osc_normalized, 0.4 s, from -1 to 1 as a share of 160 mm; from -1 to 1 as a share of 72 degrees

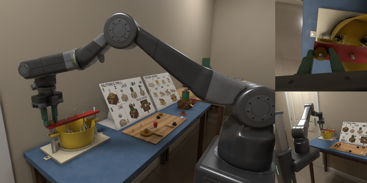R 733 280 162, 0 0 -100, 21 -98 0, 32. Base. Camera 33 582 434, 60 -77 -21, -79 -61 0

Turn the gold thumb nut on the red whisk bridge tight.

[0.000, 0.000, 0.000, 0.000, 0.000, 0.000, 1.00, 0.000, 0.000, 0.000]
